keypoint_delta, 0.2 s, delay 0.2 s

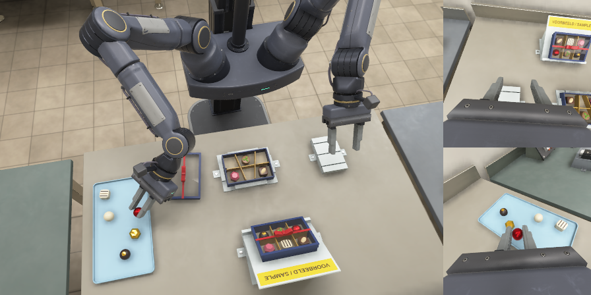R -203 780 201, -52 62 -59, -75 0 66, 22. L 354 704 356, 12 74 -66, -98 0 -19, 60. Camera 851, 2 89 45, 100 -3 0

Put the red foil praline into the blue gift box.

R559481552531501486529501468 L500500500
